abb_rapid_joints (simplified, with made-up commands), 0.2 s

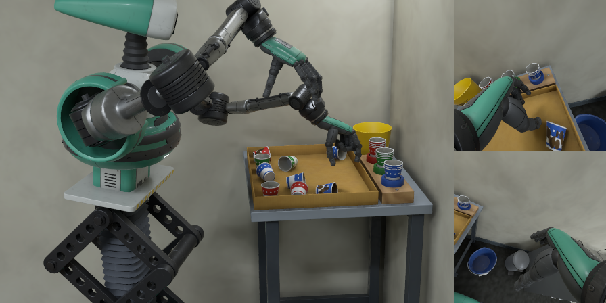R joints 121 28 -77 110 -98 100 -101, 431 -6 388, 0 0 -100, 100 0 0, 96, tips 15 -12 123, 21 106 124, 4 106 125, -13 107 122, -28 104 102. L joints 11 58 -3 117 39 -71 60, 516 346 109, 16 -24 -96, -88 -48 -2, 37, tips 14 -11 124, 15 -83 125, 6 -43 74, -10 -40 66, -21 -39 59. Torso joints 251. Base. Camera 719 -1469 748, -28 91 -32, 96 28 -4
T_ROB_R: MoveAbsJ [120.8,28.2,-76.7,109.6,-98.4,100.2,-100.6], v10, fine, tool0;
T_ROB_R: g_MoveTo 96.0;
T_ROB_R: Set_thumb [14.9,-12.0,123.1];
T_ROB_R: Set_index [21.1,105.6,124.2];
T_ROB_R: Set_middle [3.9,106.3,125.3];
T_ROB_R: Set_ring [-12.6,106.7,121.6];
T_ROB_R: Set_little [-28.2,104.4,102.2];
T_ROB_L: MoveAbsJ [11.3,57.7,-3.1,116.7,39.1,-70.7,59.7], v10, fine, tool0;
T_ROB_L: g_MoveTo 37.2;
T_ROB_L: Set_thumb [14.4,-10.9,124.2];
T_ROB_L: Set_index [15.0,-82.8,124.9];
T_ROB_L: Set_middle [6.5,-43.4,74.0];
T_ROB_L: Set_ring [-9.5,-40.3,65.5];
T_ROB_L: Set_little [-21.2,-38.9,59.4];
Set_torso [250.6];
Set_base [0.0,0.0,0.0];

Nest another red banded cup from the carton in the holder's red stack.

T_ROB_R: MoveAbsJ [120.8,28.2,-76.8,109.6,-98.4,100.2,-100.6], v10, fine, tool0;
T_ROB_L: MoveAbsJ [-5.5,61.1,7.4,125.1,43.4,-65.6,54.6], v400, fine, tool0;
T_ROB_L: g_MoveTo 37.4;
T_ROB_L: Set_thumb [14.5,-10.9,124.2];
T_ROB_L: Set_index [14.9,-82.7,124.9];
T_ROB_L: Set_middle [6.5,-43.7,73.5];
T_ROB_L: Set_ring [-9.6,-41.0,64.8];
T_ROB_L: Set_little [-20.6,-38.9,59.5];
Set_base [-0.1,-0.2,0.0];
